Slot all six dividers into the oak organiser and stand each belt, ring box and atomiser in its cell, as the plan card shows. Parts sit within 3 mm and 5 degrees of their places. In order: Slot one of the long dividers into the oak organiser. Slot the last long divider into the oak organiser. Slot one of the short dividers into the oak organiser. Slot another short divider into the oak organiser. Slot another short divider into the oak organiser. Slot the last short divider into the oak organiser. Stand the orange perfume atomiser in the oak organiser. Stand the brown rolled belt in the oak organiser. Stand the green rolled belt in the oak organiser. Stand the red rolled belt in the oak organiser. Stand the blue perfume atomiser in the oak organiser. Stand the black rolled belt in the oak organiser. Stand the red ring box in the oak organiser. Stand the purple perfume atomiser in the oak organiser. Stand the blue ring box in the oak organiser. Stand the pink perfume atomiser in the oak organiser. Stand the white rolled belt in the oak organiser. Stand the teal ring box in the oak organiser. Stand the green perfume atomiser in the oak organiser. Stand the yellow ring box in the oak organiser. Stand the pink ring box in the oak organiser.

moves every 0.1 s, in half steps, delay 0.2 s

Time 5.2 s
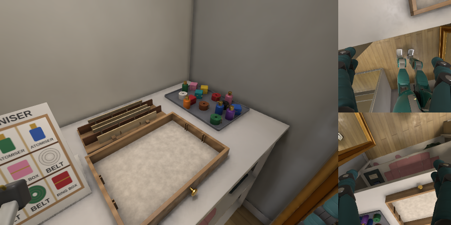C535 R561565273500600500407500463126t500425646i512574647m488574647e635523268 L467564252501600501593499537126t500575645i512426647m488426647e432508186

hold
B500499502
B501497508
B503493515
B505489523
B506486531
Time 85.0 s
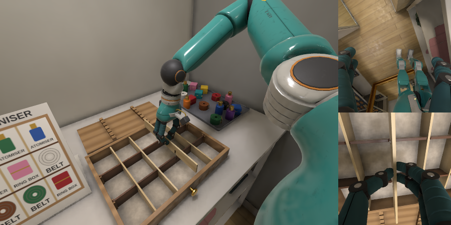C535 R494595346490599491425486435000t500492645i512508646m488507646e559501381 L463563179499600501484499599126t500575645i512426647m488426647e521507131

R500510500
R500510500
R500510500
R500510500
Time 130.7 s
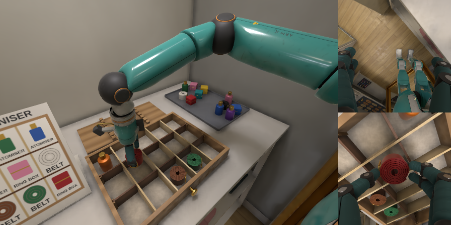C535 R466593325499600507481492598049t500466645i512532647m488532647e531515357 L460563212499600501518499598126t500575645i512426647m488426647e499507148

R475510471
R489506487
hold
R500500500
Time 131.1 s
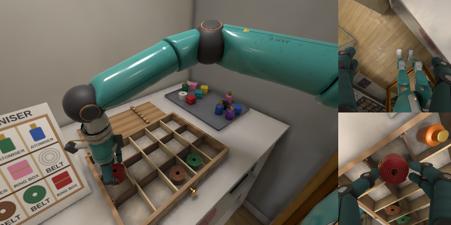C535 R457594313499600507481492598049t500466645i512532647m488532647e521518346 L460563212499600501518499598126t500575645i512426647m488426647e499507148

hold
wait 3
R502502501
hold
hold
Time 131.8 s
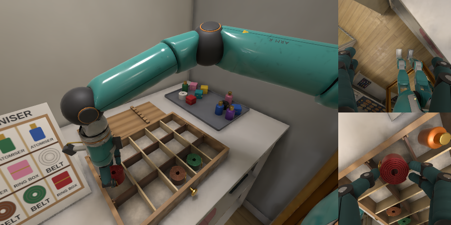C535 R457594313498600507481492598049t500466645i512532647m488532647e521518345 L460563212499600501518499598126t500575645i512426647m488426647e499507148

hold
R500520500
R500540500501498498500
R500552500
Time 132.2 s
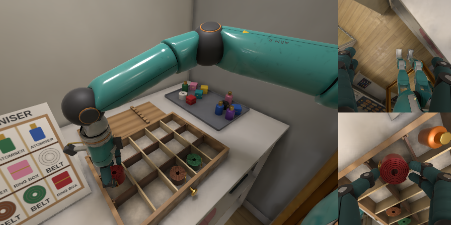C535 R457595313498600507481492598049t500466645i512532647m488532647e521518346 L460563212499600501518499598126t500575645i512426647m488426647e499507148

R498550499
R500538500
R500526500t500507499i500495499m500495499e496506498
Rt500502500i500498500m500498500
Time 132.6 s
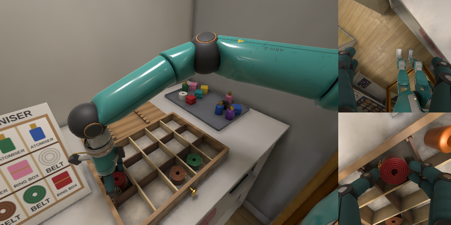C535 R457604313499600508480492598049t500466645i512532647m488532647e520524344 L460563212499600501518499598126t500575645i512426647m488426647e499507148

R501504498t500499500i500501500m500501500
R501500498t500498500i500503500m500502500
R501498498t500498500m500502500
R501494498
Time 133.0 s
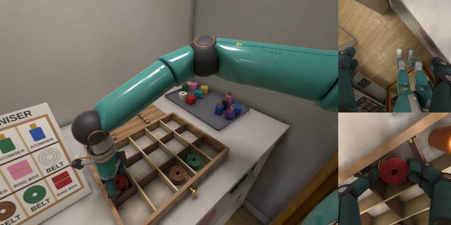C535 R457607312499600508480492598050t500466646i512533647m488533647e519525344 L460563212499600501518499598126t500575645i512426647m488426647e498507148

R500490500
R500492500m500501500
hold
hold
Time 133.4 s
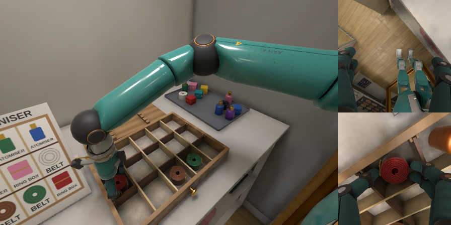C535 R457606312499600508480492598054t500464646i512535646m488535647e519524344 L460563212499600501518499598126t500575645i512426647m488426647e498507148

hold
R503476504
R509454509500498500500t500503500i500497500m500496500
R527442526499490502500i500498500m500497499
R548450542500484500500t500503500i500497500m500497500
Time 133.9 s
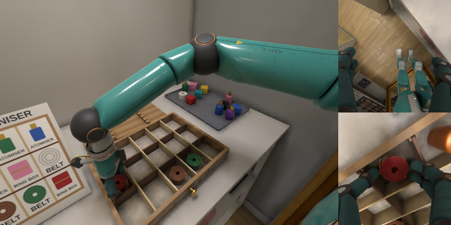C535 R457604312499600508480492598054t500464646i512535646m488535647e520523345 L460563212499600501518499598126t500575645i512426647m488426647e498507148

R564466562500478500500t500503500m500498500
R576488570498474499500t500506499i500495500m500495500
R579498577498472499500t500501500i500499500m500499500e584482568
R580500575499472497500t500499500m500501500e586482560
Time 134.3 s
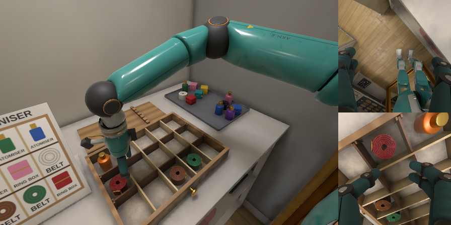C535 R466594321497600508469492595048t500467646i512533646m488532647e529516356 L460563212499600501518499598126t500575645i512426647m488426647e498507148

R582500576499472497500e589486555
R580504575497472496500e590492548
R579500577498472499500t500499500e595490542
R579498577498472499500e597488534
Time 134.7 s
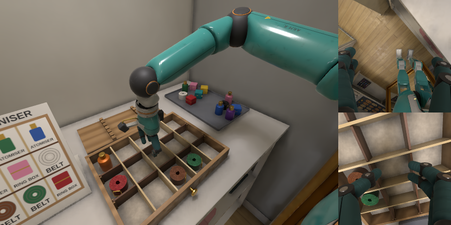C535 R483594338496600506450493586046t500468646i512531646m488531647e548513370 L460563212499600501518499598126t500575645i512426647m488426647e499507148

R580502575499472497500
R578498574499472497500
R580500575499472497500
R581502578501472498500
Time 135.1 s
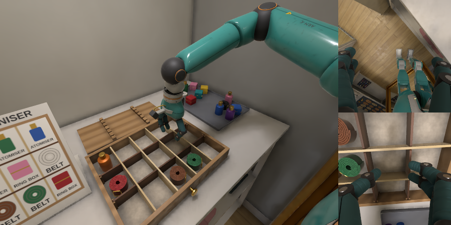C535 R500594355496600504433494574047t500467645i512531646m488532647e569510378 L460563212499600501518499598126t500575645i512426647m488426647e499507148

R580500575501472498500
R578500574499472497500
R579500577499470497500
R579500577498470499500
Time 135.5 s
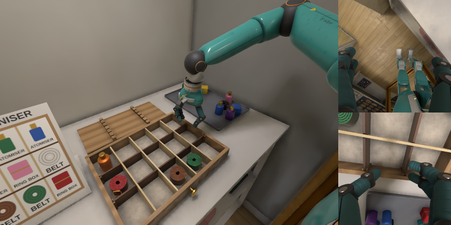C535 R517594371496600504419495558047t500467645i512531646m488532647e589508379 L460563212499600501518499598126t500575645i512426647m488426647e499507148

R581500578498472499500
R581500578501472498500
R580500575501470498500e551496485
R580500575501470498500
